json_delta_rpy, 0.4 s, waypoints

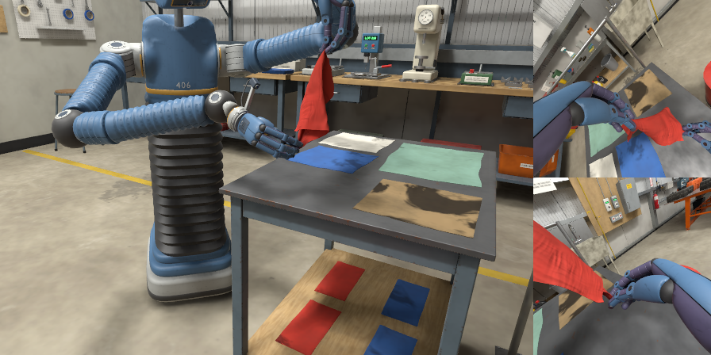R 904 227 905, 26 87 -42, 96 -29 0, 0, tips 15 33 144, 23 47 143, 6 47 142, -11 42 138. L 887 299 1134, -4 -5 -100, -67 -74 6, 0, tips 15 -33 144, 23 -48 142, 6 -47 143, -11 -42 138. Camera 1753 -79 1141, -91 25 -34, 26 97 2

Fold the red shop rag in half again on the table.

{"right": {"position": {"x": -4.8, "y": -17.6, "z": 3.3}, "rotation": {"roll": -0.1, "pitch": 0.0, "yaw": 0.0}, "grip": 0.18, "thumb": {"thumb_x": 0.0, "thumb_y": -11.3, "thumb_z": 1.0}, "index": {"index_x": 0.0, "index_y": 13.7, "index_z": -0.2}, "middle": {"middle_x": 0.0, "middle_y": 13.7, "middle_z": 0.9}, "ring": {"ring_x": 0.0, "ring_y": 16.0, "ring_z": -0.1}}, "left": {"position": {"x": 0.0, "y": 0.2, "z": -1.8}, "rotation": {"roll": 0.0, "pitch": 0.1, "yaw": 0.0}, "thumb": {"thumb_x": 0.5, "thumb_y": -9.5, "thumb_z": -0.7}, "index": {"index_x": -0.9, "index_y": 4.5, "index_z": -2.5}, "middle": {"middle_x": -0.4, "middle_y": 4.0, "middle_z": -2.4}, "ring": {"ring_x": 0.0, "ring_y": -0.7, "ring_z": 0.0}}}
